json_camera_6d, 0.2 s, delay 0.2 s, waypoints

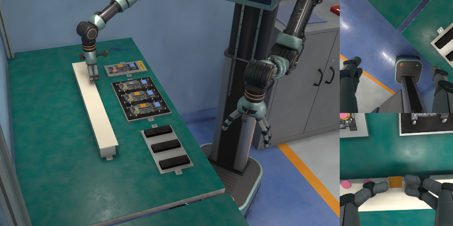R -360 -166 1753, -3 79 62, 35 59 -73, 26, tips 0 -22 129, 12 21 130, -12 21 130. L 249 70 1231, -4 79 62, -87 -33 37, 126, tips 0 75 145, 12 -74 147, -12 -74 147. Base. Camera 1004, 4 -79 -61
{"right": {"position": [-0.360, -0.166, 1.753], "rotation": [0.937, -0.190, 0.294, 0.348, 0.587, -0.731], "gripper": 0.026, "thumb": [0.000, -0.022, 0.129], "index": [0.012, 0.021, 0.130], "middle": [-0.012, 0.021, 0.130]}, "left": {"position": [0.249, 0.070, 1.231], "rotation": [-0.495, 0.521, -0.696, -0.868, -0.329, 0.371], "gripper": 0.126, "thumb": [0.000, 0.075, 0.145], "index": [0.012, -0.074, 0.147], "middle": [-0.012, -0.074, 0.147]}, "base": [0.000, 0.000, 0.000]}

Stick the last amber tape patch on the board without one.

{"right": {"position": [-0.360, -0.161, 1.756], "rotation": [0.940, -0.186, 0.285, 0.339, 0.588, -0.734], "gripper": 0.026, "thumb": [0.000, -0.022, 0.130], "index": [0.012, 0.021, 0.130], "middle": [-0.012, 0.021, 0.131]}, "left": {"position": [0.249, 0.070, 1.231], "rotation": [-0.495, 0.520, -0.696, -0.868, -0.330, 0.371], "gripper": 0.126, "thumb": [0.000, 0.075, 0.145], "index": [0.012, -0.074, 0.147], "middle": [-0.012, -0.074, 0.147]}, "base": [0.001, 0.001, 0.000]}
